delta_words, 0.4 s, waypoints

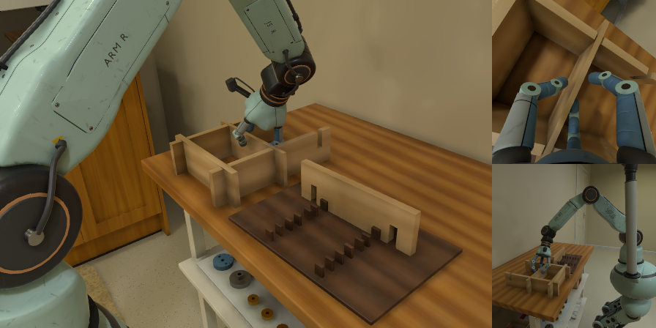R -19 404 895, -35 82 46, 82 3 57, 42, tips 0 -19 147, 29 17 147, -29 17 147. Base. Camera 1315, -3 46 89, 100 7 0

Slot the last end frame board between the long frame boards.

R right 7 up 65 near 10 tipaway 0 close 1t500500500i500500500m500500500 B500500500
